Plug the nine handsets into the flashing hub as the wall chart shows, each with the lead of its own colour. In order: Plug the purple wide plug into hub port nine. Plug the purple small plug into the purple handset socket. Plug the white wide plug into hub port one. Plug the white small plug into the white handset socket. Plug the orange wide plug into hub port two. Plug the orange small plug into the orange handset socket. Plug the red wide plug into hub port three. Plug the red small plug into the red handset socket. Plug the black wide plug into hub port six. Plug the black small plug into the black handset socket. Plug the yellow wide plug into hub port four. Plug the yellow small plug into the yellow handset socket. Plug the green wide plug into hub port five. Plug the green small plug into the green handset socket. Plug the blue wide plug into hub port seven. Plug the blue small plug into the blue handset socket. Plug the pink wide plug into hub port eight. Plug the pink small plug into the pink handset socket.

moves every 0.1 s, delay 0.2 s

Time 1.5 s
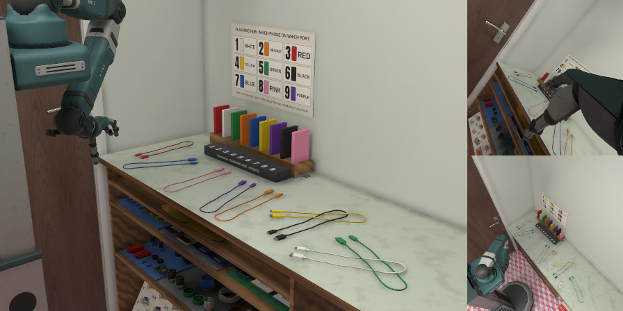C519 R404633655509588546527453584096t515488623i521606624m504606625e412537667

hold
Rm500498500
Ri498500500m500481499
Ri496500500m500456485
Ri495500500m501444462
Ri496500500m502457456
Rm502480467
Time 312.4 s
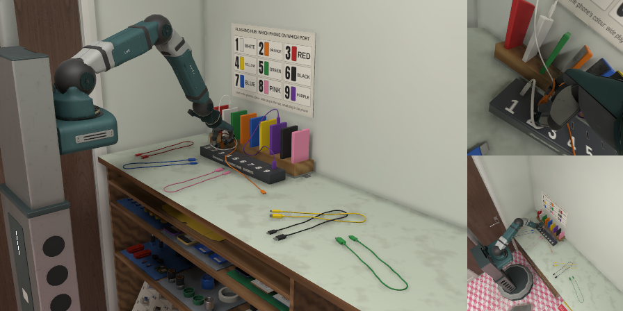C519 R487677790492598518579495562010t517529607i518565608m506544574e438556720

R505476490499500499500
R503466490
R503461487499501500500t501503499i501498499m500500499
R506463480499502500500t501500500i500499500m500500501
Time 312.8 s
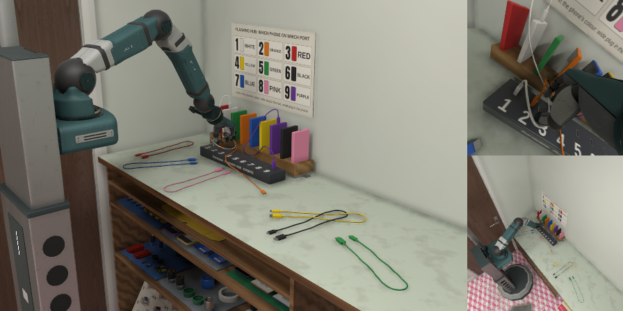C519 R489672787494598517579495562009t517530606i518564608m506544574e438551717

R512475467498503499500t500502499i500498499m500499500
R517490455497505499500t500499501i500500501m500500501
R519497449497506499500
R520499448497506499500t500499501
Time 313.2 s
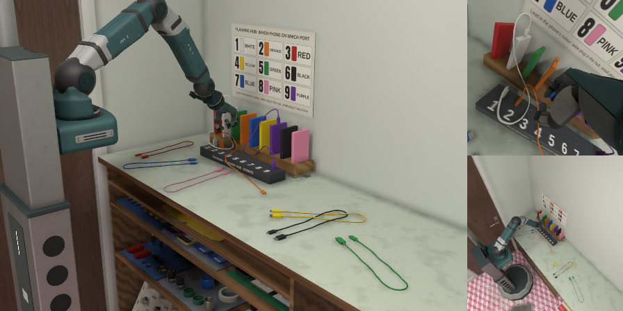C519 R492657777495599515580494559007t518531606i518563607m506544574e437538710

R520499447497506499500
R521499447498507498500
R521499447498507499500
R521499447497507499500
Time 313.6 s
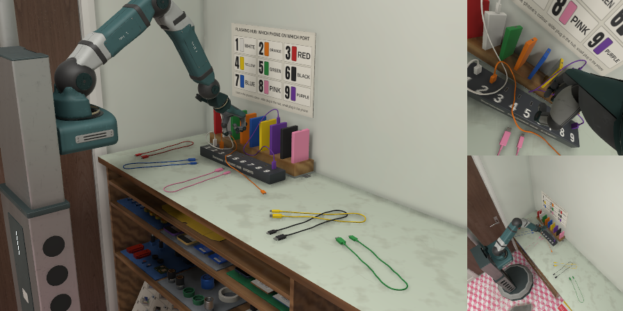C519 R500656756498599512585495552007t518531607i518563608m506544574e441533700

R521499447497507499500
R521499447497508499500
R521499446497508500500
R521499446497508500500
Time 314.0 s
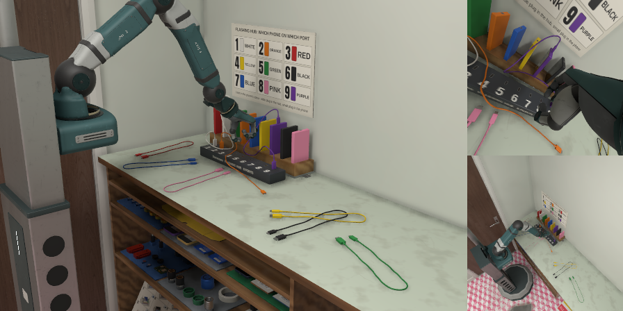C519 R509656734501600509590495543007t518531607i518563608m506544574e445530690

R520500447497508499500
R520505448497507499500
R517518454497506500500
R514533462498505500500
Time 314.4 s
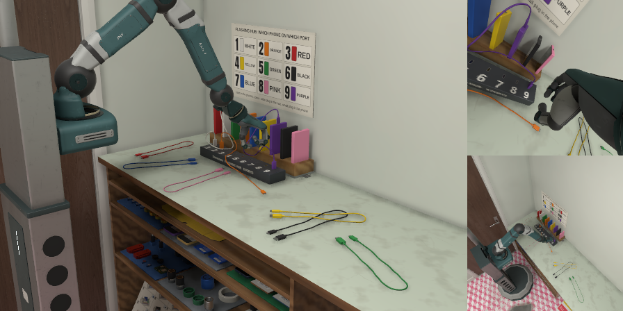C519 R519656709503600504595496531007t518531607i518563608m506544574e450529678

R510541475499504499500
R506543485499502500500
R503536491499501500500
R502528493
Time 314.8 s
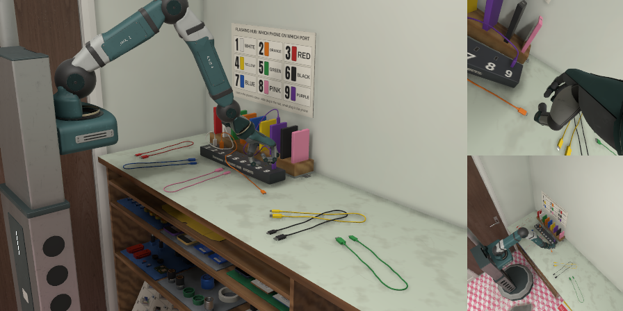C519 R524670695503600501597497524007t518531607i518563608m506544574e459541675

R501516496
hold
hold
hold
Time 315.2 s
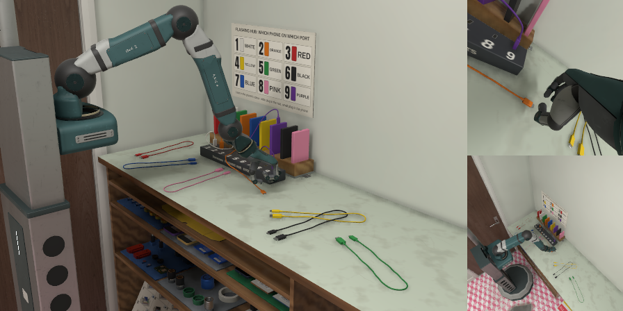C519 R525680693503600501597497523007t518531607i518563608m506544574e463547675

R498508506500499502500
R496516513499497503500
R496518513499497503500
R497516510499498503500
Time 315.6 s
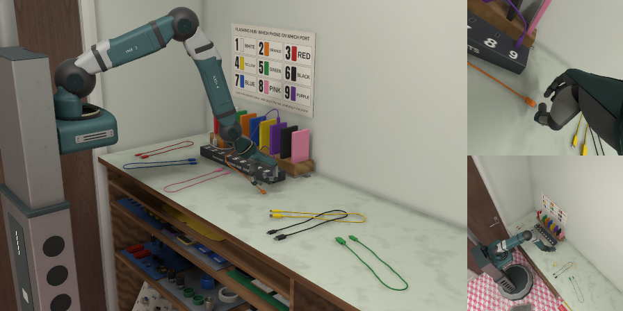C519 R524682695501600500597499524007t518531607i518563608m506544574e463548675

R498512506
R498510503
R500508501
R500507500
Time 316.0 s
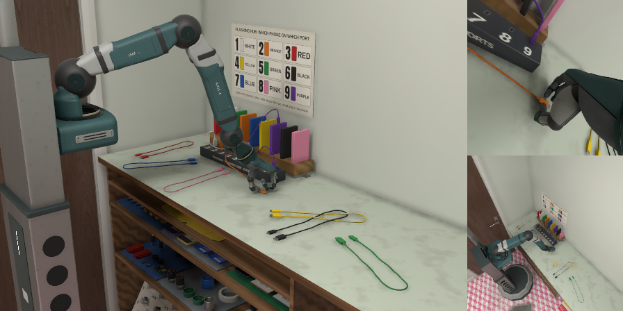C519 R523689698498600499596502527007t518531607i518563608m506544574e465553678

R500504500
R499504500i499501501
Rt500505500i500496501
hold
hold
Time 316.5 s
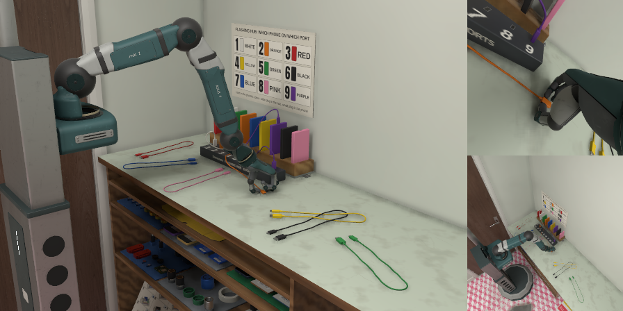C519 R523690699499600500596501527007t518531606i518562607m506544574e465556679

Rt500503500i500496501
Rt500499499i500499500
Rt500501498i500497499m500500497
hold
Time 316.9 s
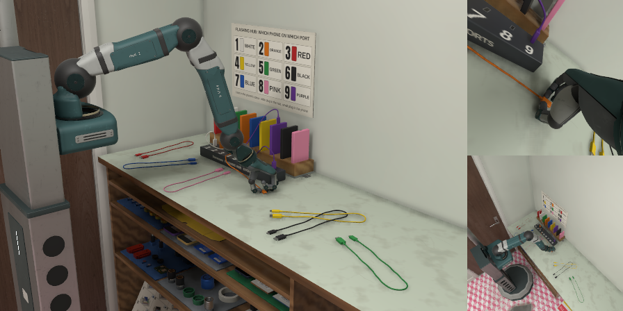C519 R523690699499600500596501527002t518535607i518560608m506544574e465556679

R498502499m500500497
R498501499m500500497
Rt500502500m500500497
R499500499i501497499m500500497
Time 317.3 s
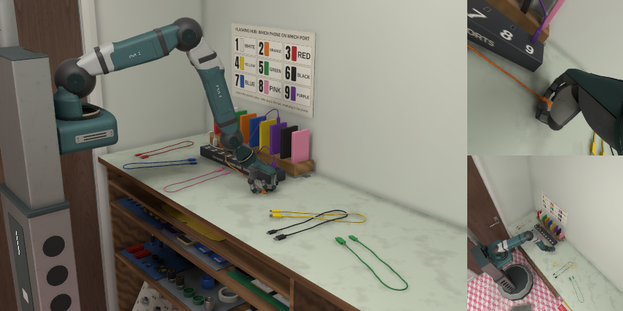C519 R523690699499600500596501527002t517534605i518559607m507544571e465556679

Rm500500497
R499499499t501503499m500500497
R499497500i500497499m500500497
R500496500500500500500
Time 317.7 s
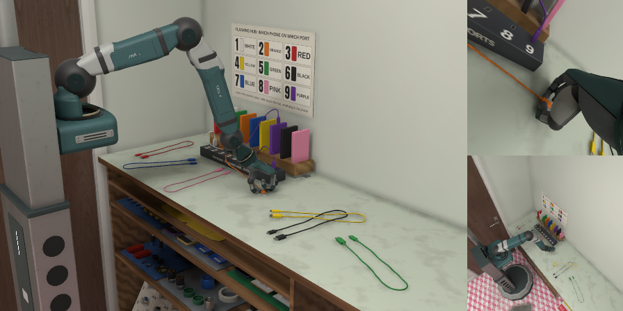C519 R523690698498600499596502527002t517534606i519559607m507544567e465555678

Rm500501498
R500499500
hold
hold
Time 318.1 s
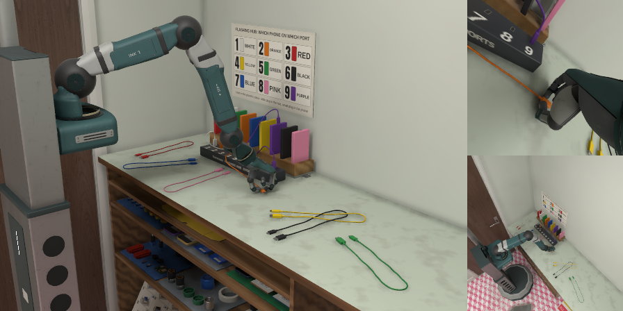C519 R523689699498600499596502527002t518535606i518558607m507545564e465554678

R500485500i501496499
R500470500i501496498
R500461500t500504498m500500499
R500461500
R500461500
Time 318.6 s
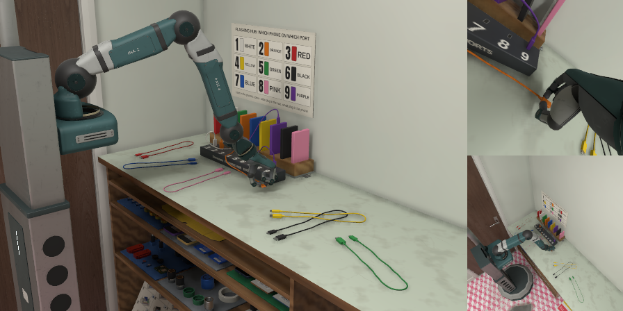C519 R523683699498600500596502527002t518534606i519558608m507545564e463549678

R501461501
R504463506498496499500
R508466511496492497500
R514476518495489496500
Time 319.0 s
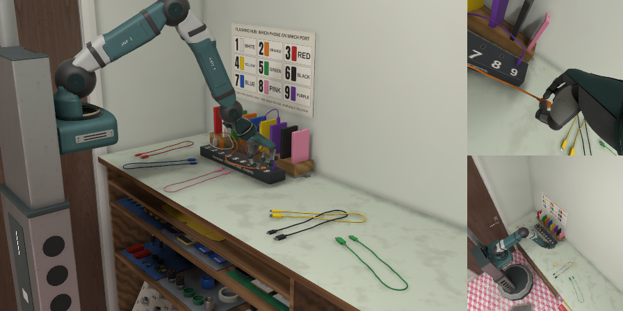C519 R523666699499600500596501527002t518535606i519558607m507545563e456536676

R518486523494486494500
R518496525493485494500
R518503525493485493500
R516514523493486493500
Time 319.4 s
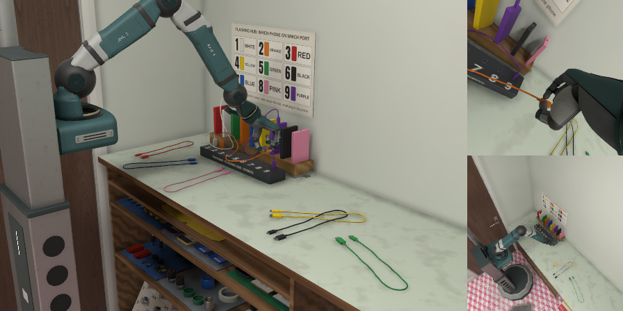C519 R528655705506600493591498542002t518535606i519558607m507545563e452531678

R514525519494489494500
R508533512497493497500
R503537506499497498500
R500534502
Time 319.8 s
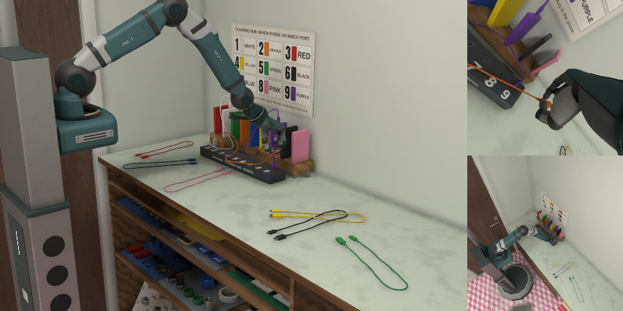C519 R537662715517597484579496561002t518535606i519558607m507545563e458543684

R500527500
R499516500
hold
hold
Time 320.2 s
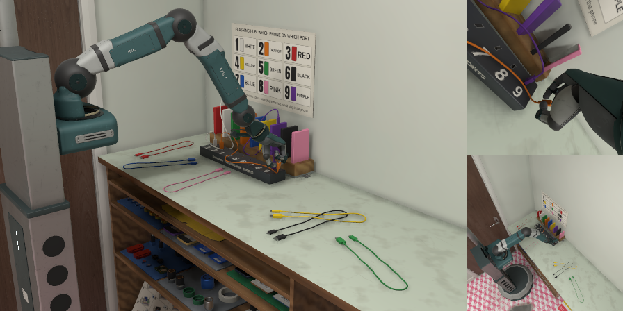C519 R537675716519597484578495562002t517534606i519558607m507545563e461551686

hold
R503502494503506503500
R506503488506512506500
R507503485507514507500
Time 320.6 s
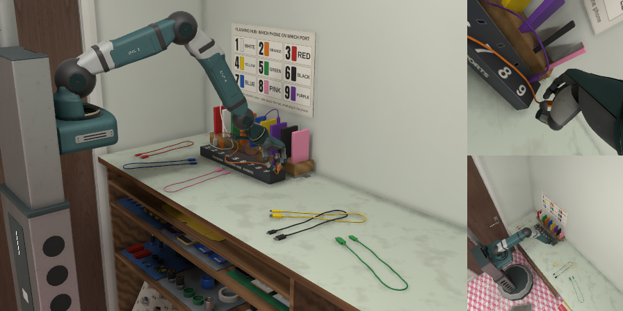C519 R537676716519597484578495562002t517534606i519558607m507545563e461552686

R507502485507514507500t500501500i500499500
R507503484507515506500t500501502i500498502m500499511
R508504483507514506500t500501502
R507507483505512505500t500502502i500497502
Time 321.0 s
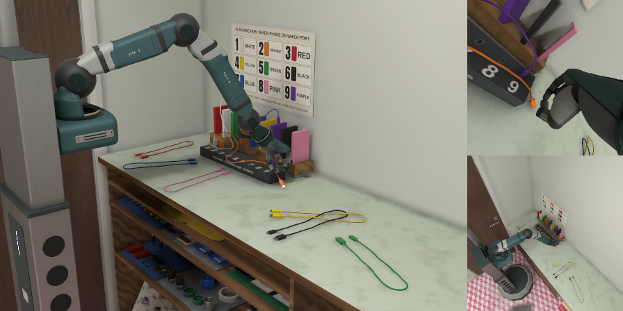C519 R539677710505600492590498543000t518538604i519554606m507545563e464553681

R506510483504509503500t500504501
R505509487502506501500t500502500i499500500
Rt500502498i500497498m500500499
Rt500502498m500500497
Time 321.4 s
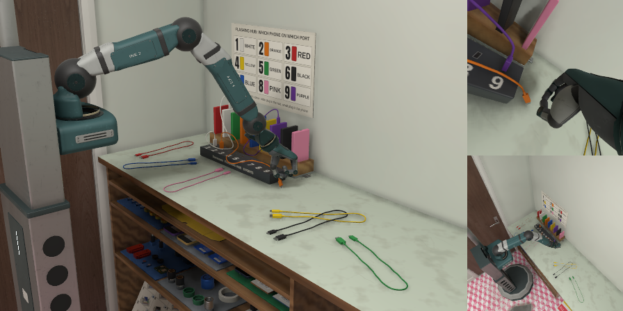C519 R541680704499600499596501528000t518540607i519552608m507544574e465556679

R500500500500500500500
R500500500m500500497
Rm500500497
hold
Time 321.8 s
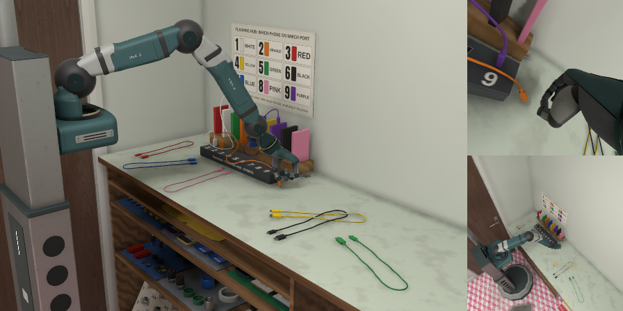C519 R542681702498600500596502526000t518540606i519552608m507544572e466557678

R498500502503502497500t500501499i500499499
R495501505507506494500t500495502i499506500m499500502
R493501507510508492500t500490500i499512500m499499504
R493501507511508491500t500490501i498512500
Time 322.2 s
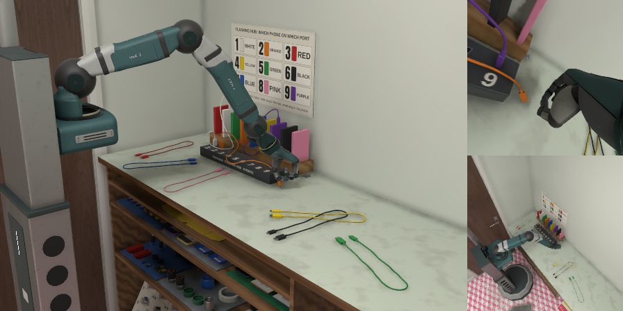C519 R542681703500600501597500525000t518540606i519552608m507544569e466557678

R493501507512508491500t500492501m500500503
R492502508513508491500t500496500
R492502508513507491500
R493502508513506491500m500500501
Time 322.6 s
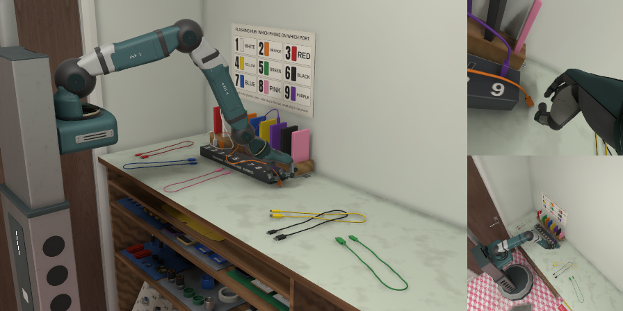C519 R540681706513598516598485512008t518531607i518564608m506543573e465557679

R496504507510504493500
R499508506506502496500
R502508505503501498500
R502508504
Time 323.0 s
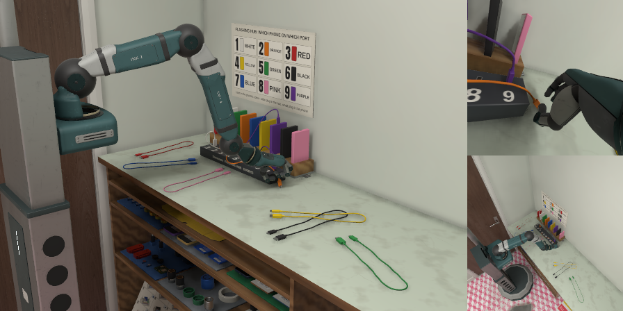C519 R537682710527591531596472499010t518529607i517565608m506543574e466561681

R502507503
R502508502500500500500
R501506502
R501502501
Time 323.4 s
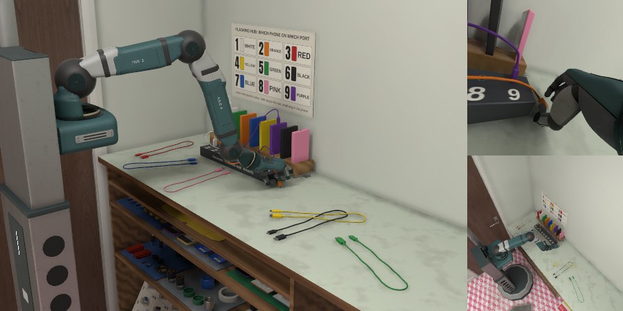C519 R538686712529590534595470498010t518529607i517565608m506543574e467565682

hold
Rt500501500i500499500
Rt500505500i501495500
hold
Ri501495500
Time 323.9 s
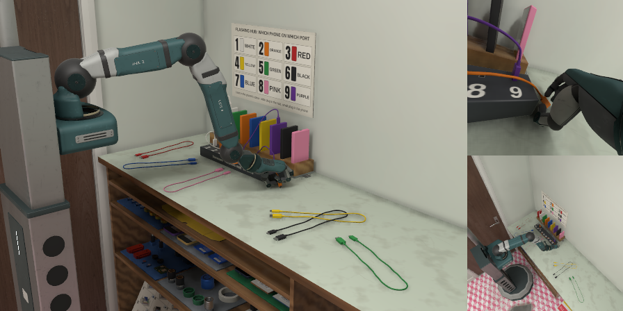C519 R539687712528590534595470498010t518529607i518565608m506543574e467567682

Rt500502500i500495500
Ri500495500
Rt500497500i500499500
Rt500501499i500497499m500500499
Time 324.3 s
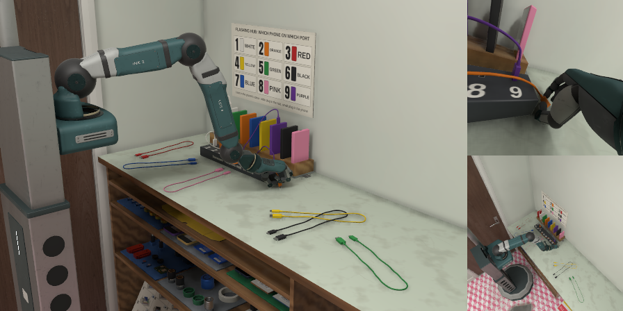C519 R539687712528590534595470498003t518534607i518559608m506543574e467567682

Rt501503498i501496498m500500497
hold
Rt500503499m500500497
Rm500500497
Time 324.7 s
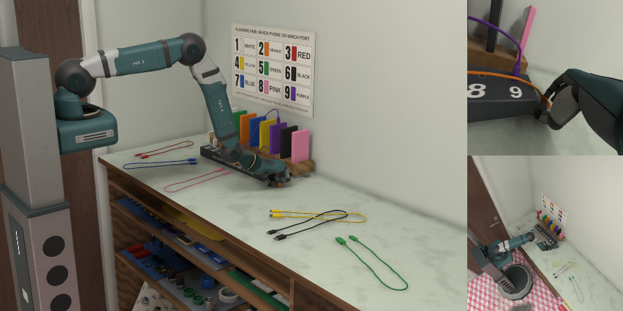C519 R539687712528590534595470498000t518534606i519556607m506543573e467567682

Rt500503499m500500497
Ri500497499m500500497
Rm500500497
Rm500500497
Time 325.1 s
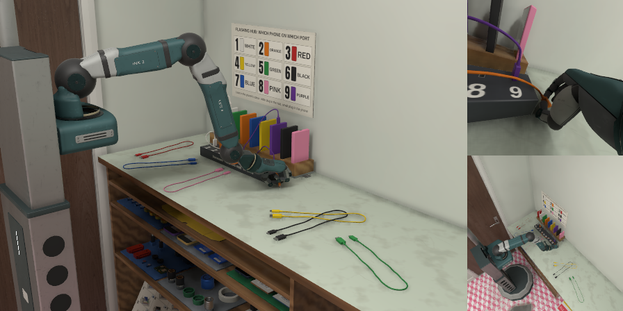C519 R539687712528590534595470498000t518536606i519555607m506543569e467567682

Rt500503499
Rm500501498
R502499497498500503500t500505498i501496499
R506497492494500508500i501495498m500501498
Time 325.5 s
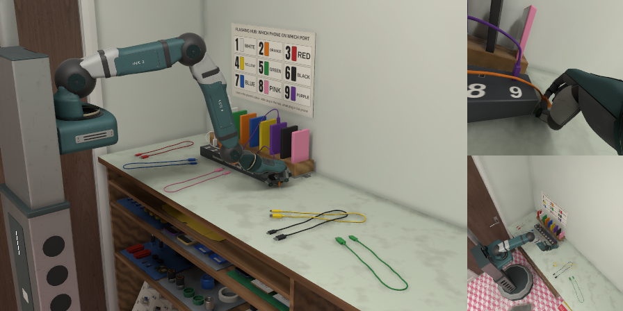C519 R539687712528590534595470498000t518536606i519554607m506544565e467567682

R510495488491499512500t501506497
R510496487489497513500
R509498487489496513500
R510500488489494512500
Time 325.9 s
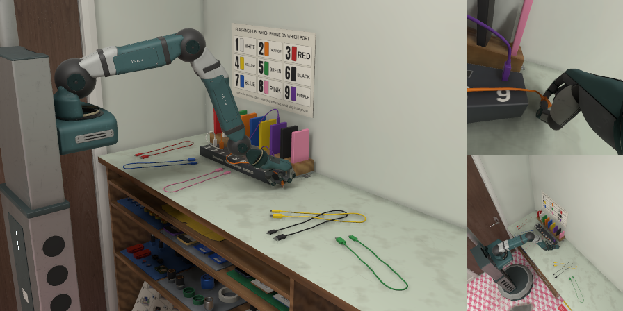C519 R541686708514596524599485503000t518536606i519554607m506545563e467563680

R510502488489493512500
R509503489489492512500
R508503490491492510500
R507503491493494508500
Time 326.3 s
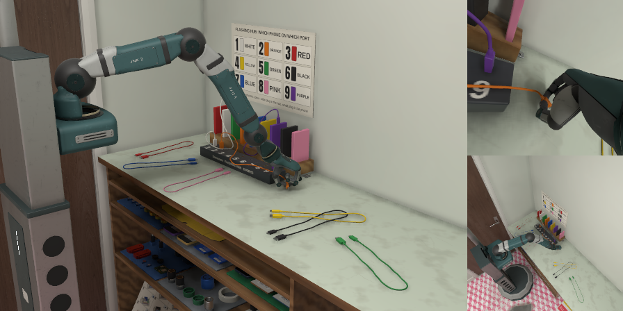C519 R545687702495600508599504514000t518536606i519554607m506545563e468564677

R505505492494495506500
R505505494495495504500
R503504496497496503500t500503499i500497499
R502502498t500501500i500499500
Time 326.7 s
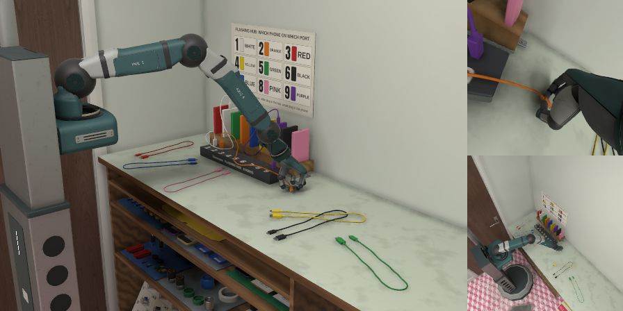C519 R547689699485599499597515521000t518536606i519554607m506545563e469567676

Rt500498500i500502500
R500500500500500500500t500496501i500504500
Rt500492500i499512500m500500502
Rt499490501i498514500m500499506
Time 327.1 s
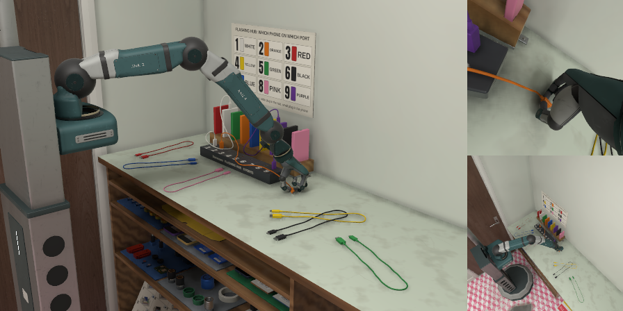C519 R547690698484599496596517523001t518534606i519555607m506545563e469569676

Rt500495500i498514500m500500506
Ri498509500m500500506
R500499500i499506500m500500505
R500493500i499504501m500499504
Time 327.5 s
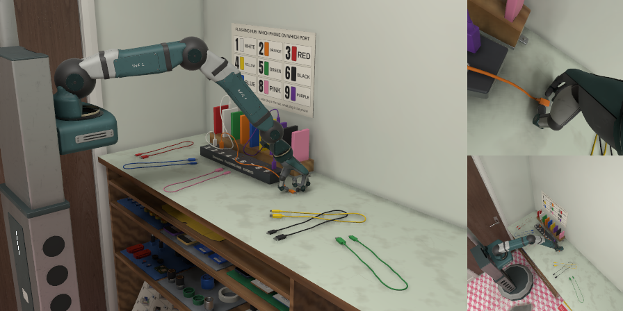C519 R547689698484599496596517523015t517526607i517568606m506544569e469569676

R500487500500500498500i500500501
R499483500501500494500i500496501m500500502
R499482500502500491500i501495501
R499483501502500491500i501496500
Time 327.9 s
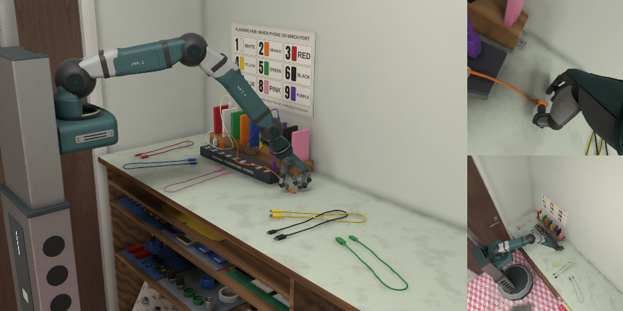C519 R547686698486599497596514523016t518527607i517572607m506543573e469566676

R499486501502500493500
R500493501501500496500
hold
R500500500
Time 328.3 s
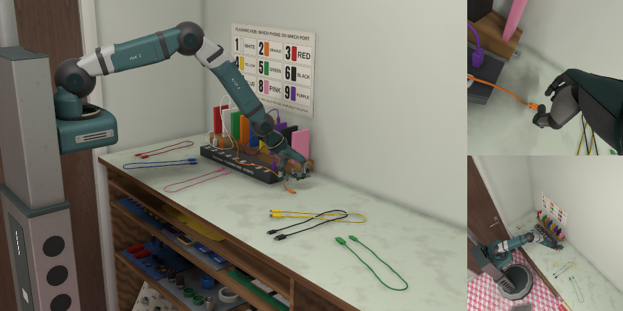C519 R547679699498600500597502523013t518527607i518567608m506544574e467558676

hold
hold
R499510500497495499500
R499520500494491499500t500501499i500497499m500500498
R499522500495492499500t500503500i500496500m499500500
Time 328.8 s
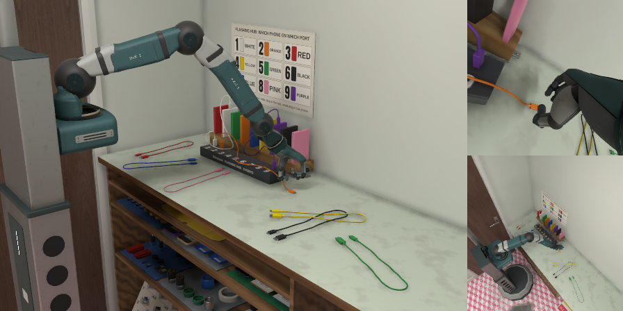C519 R547679699498600499597502524013t518527607i518567608m506544574e467559676

R498517500497495499500t500500499i500499500m500500499
R498512500498497499500t500502499i500497499m500500498
R499509500t500499500i500499500m500500501
R500508500t500502499i500497499m500500499
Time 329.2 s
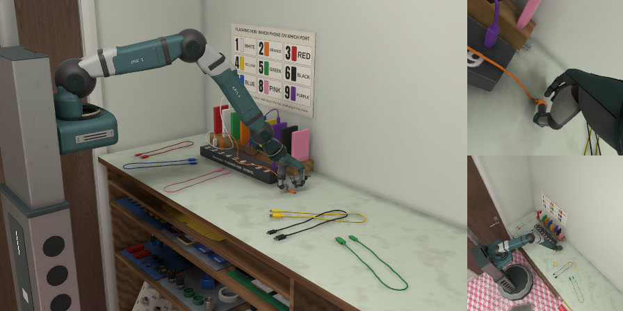C519 R547687698500600493594502533010t518529606i518565607m506543574e468564676

R501506500t500501501i500500501m500500502
R500504500t500501500i500499500m500500501
Rt500503500i500498500m500500498
Rt500500501i500502502m500500501
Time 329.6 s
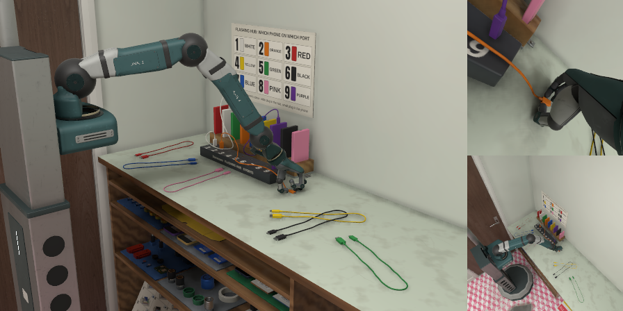C519 R547690699501600492594502534008t518530606i518562606m506543573e469567677

Rt500504501i500497502
Rt500504501
Rt500504500i500496501
Rt500503499i500496500
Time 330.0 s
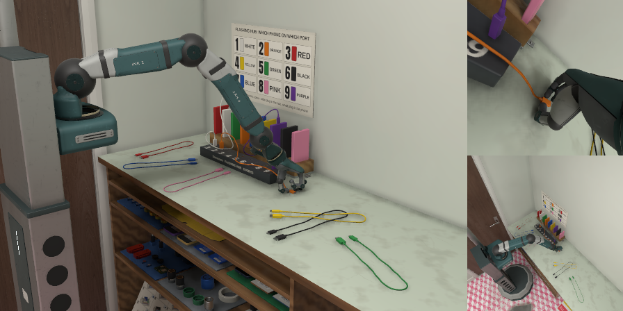C519 R547690699502600492594501534005t518532607i518561607m506543574e469567677

Rt500499499i500499500
Rt500501498i500498499m500500498
Ri500497499m500500497
R498503499t500502499m500500497
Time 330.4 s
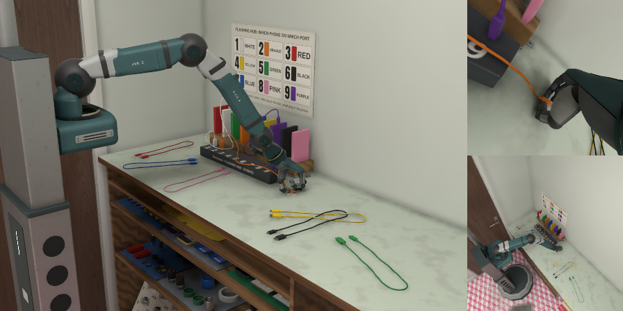C519 R547690699502600492594501534003t518534606i518560607m506543574e469567677

R498502499m500500497
R498501499m500500497
Rm500500497
R499500499t500502499i500497499m500500497
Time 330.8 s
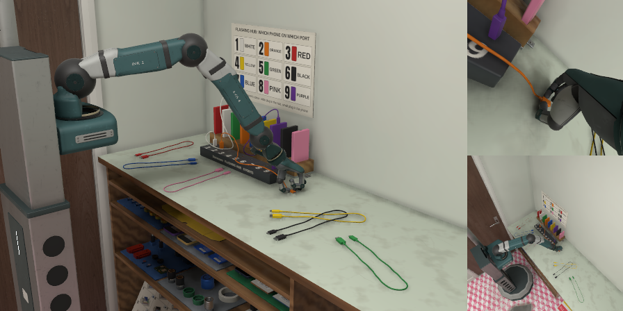C519 R547690699501600492594501534002t518534606i518559607m506543571e469567677

Rm500500497
R500498500m500500497
R500496500m500501498
Rt501503500m500501498
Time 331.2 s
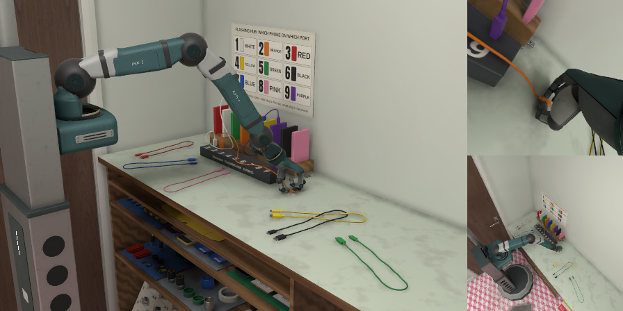C519 R547690699501600492594502534002t518534606i518559607m506543567e469566677

hold
Ri501497499
hold
R500499501499499499500i501496498
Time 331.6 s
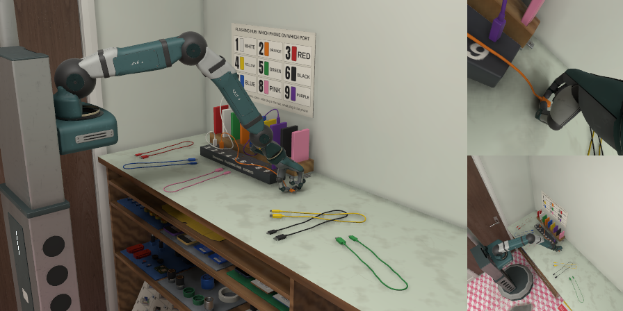C519 R547689698501600492594502534002t518535606i518559607m506544565e469565677

R498497505497494497500t500503499
R496495509494488494500m500501499
R495494511492485492500
R495494513492485492500
